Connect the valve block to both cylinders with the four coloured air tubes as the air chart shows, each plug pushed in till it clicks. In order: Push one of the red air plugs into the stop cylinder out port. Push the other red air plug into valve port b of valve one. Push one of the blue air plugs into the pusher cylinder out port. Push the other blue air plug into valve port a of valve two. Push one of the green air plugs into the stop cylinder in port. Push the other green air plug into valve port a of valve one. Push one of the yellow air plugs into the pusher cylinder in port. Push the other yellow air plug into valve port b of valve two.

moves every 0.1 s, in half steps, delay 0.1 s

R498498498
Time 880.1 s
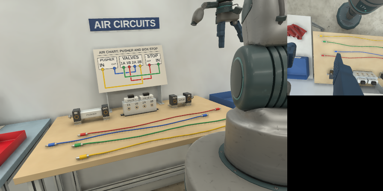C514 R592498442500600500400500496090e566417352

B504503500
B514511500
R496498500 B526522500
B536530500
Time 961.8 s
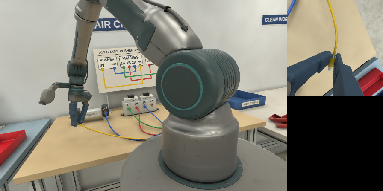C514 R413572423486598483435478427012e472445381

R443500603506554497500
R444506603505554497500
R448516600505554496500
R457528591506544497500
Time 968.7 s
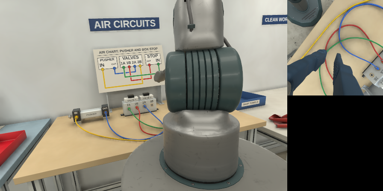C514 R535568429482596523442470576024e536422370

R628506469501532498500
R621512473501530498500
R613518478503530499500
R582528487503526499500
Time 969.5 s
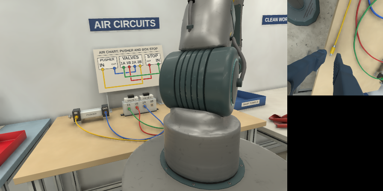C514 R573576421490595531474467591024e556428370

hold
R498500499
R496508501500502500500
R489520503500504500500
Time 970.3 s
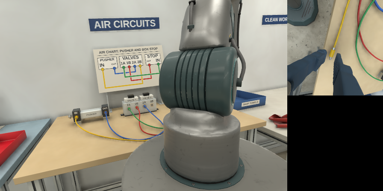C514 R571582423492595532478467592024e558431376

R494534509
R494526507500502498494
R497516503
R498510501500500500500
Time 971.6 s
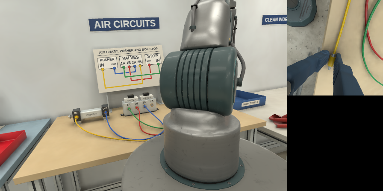C514 R570592425494595531481468593017e561439385

hold
hold
R498500500500500500500
hold
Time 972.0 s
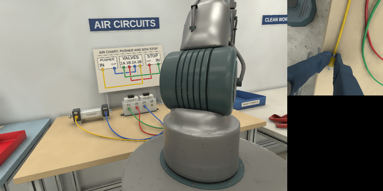C514 R570592425494595532481468593012e561439385

hold
R496480499500488500500
R494460499498476500500
R491442502498470499500
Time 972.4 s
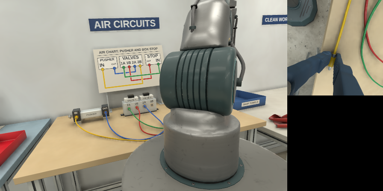C514 R569590426492595531476468592012e561438384

R486440504498468499500
R484440509496468499500
R467444524495462498500
R443446549495452497500
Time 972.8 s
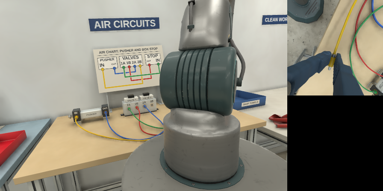C514 R567578427487595527455470584012e555431377

R422460569495444497500
R412480581495442496500
R408494584496442499500
R410498585497444497500
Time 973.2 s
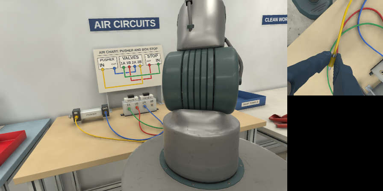C514 R551572442481597516425476562012e545430380

R410498584498444497500
R410498584498444497500
R411498584498444496500
R413498586501444496500
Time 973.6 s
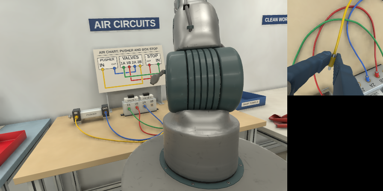C514 R533572460480598505406480528012e536437392

R413502585501444496500
R416508587501444496500
R426522584502450496500
R442536576502462498500
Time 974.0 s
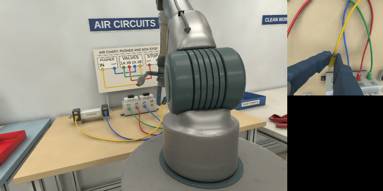C514 R516573478484599497402484489012e526448404

R462542558502476500500
R481538539
R495524519
hold
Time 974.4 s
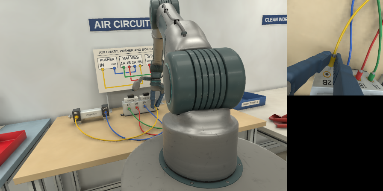C514 R509582490485599495405484475012e521462414

R502498501
hold
hold
R499496502
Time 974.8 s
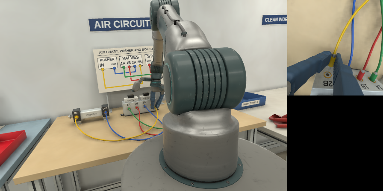C514 R509582490485599496405484475012e521463415

R498494508
R496496513
R494498515
R493498517
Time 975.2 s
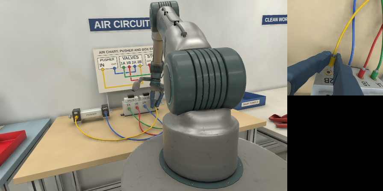C514 R509582492485599496404484475012e521464415

R496496515
R496496513
R496496513
R495498517
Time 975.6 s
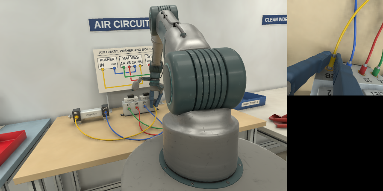C514 R508582495485599495404484475012e520467417

R495498517
R495498517
hold
R498498508
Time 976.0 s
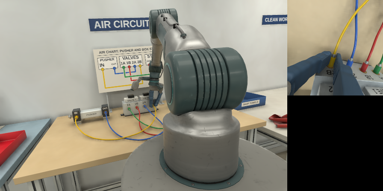C514 R507582497485599495404484475012e520470418

R500498500
R501498496
R502498494
R502498492
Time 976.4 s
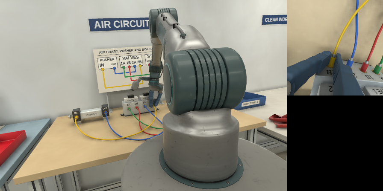C514 R507582497485599496405484475012e520469418

hold
hold
R501496496500500500500
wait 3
R501496498
hold
hold
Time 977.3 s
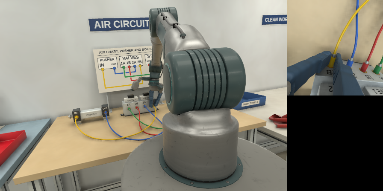C514 R507582497485599496405484475012e520469418

hold
R501498496500500500512
hold
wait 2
R501496498
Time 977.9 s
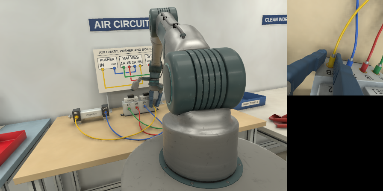C514 R507582497485599496405484475024e520469418

R503482497
R508460494
R522430490
R536408481500500500540
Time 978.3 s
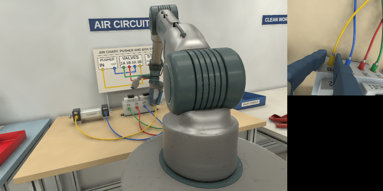C514 R508577497485599496405484475024e520467417

R554400470500506500540
R570404459499514502540
R582412449498522506540
R587416444498530508527
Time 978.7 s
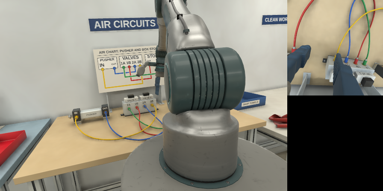C514 R520558491483599497403483481064e526453408

R588420444499534508500
R588420445497536508500
R588422444497536508500
R588422445500538510500
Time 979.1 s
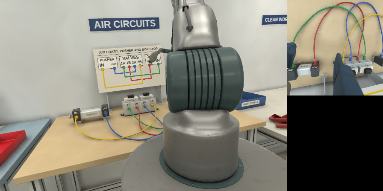C514 R538542479477597502403477505090e535439395

R587422443500538508500
R588422445501536508500
R581424447502536508500
R578428451502536508500
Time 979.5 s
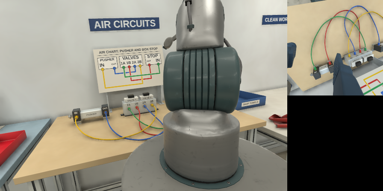C514 R556526468472596510409470530090e543429381

R563442460502530506500
R546458470502522504500
R524476485501514502500
R507488492
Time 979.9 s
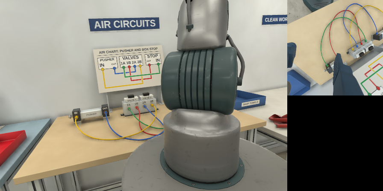C514 R569516461471594517418466546090e546424370

hold
hold
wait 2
R496498497
R494498497
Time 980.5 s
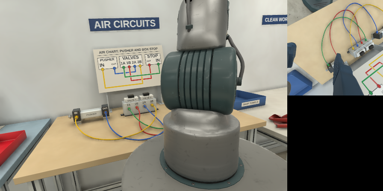C514 R569515461471594518419466548090e546424369

hold
hold
hold
hold
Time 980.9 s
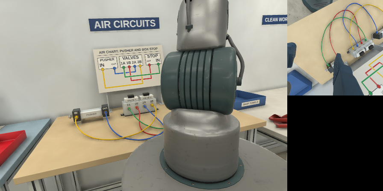C514 R569515460471594517419466548090e546424369

hold
hold
hold
hold
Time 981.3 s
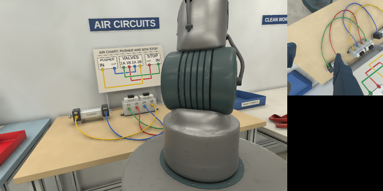C514 R569515460471594517419466547090e546424369

hold
hold
hold
hold
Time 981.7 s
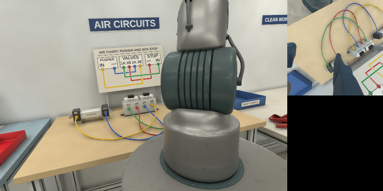C514 R569515460471594517419466547090e546424369

done
